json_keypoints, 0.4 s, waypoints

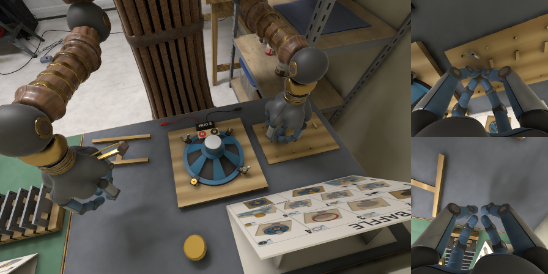R 585 -380 103, 1 -1 -100, 76 -65 2, 17, tips 0 -18 179, 18 0 179, 0 18 179, -18 0 179. L 585 189 38, 0 1 -100, -28 96 1, 16, tips 0 18 179, 17 0 179, 0 -17 179, -18 0 179. Base. Camera 860 -174 621, -53 18 -83, 39 92 -4
{"right": {"points": [583.2, -379.2, 223.0, 570.6, -368.5, 102.7, 598.7, -392.5, 103.3], "thumb": [0.0, -18.3, 179.1], "index": [17.7, -0.3, 178.7], "middle": [-0.1, 18.2, 178.9], "ring": [-17.7, -0.4, 178.7]}, "left": {"points": [584.5, 187.7, 158.2, 579.6, 206.2, 38.3, 589.8, 171.9, 38.0], "thumb": [0.0, 17.9, 179.0], "index": [17.5, 0.4, 179.0], "middle": [-0.1, -17.4, 178.7], "ring": [-17.5, -0.1, 178.7]}, "base": [0.0, 0.0, 0.000]}

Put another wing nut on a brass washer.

{"right": {"points": [583.5, -379.3, 223.1, 570.8, -368.5, 102.8, 598.9, -392.6, 103.4], "index": [18.1, -0.3, 178.9], "middle": [-0.1, 18.7, 178.5], "ring": [-18.1, -0.4, 178.9]}, "left": {"points": [584.7, 187.1, 209.6, 578.9, 208.9, 89.8, 591.0, 168.1, 89.3], "thumb": [0.0, 20.7, 179.0], "index": [20.0, 0.4, 179.2], "middle": [-0.1, -20.2, 178.8], "ring": [-21.1, 0.4, 178.4]}, "base": [0.1, 0.0, 0.000]}
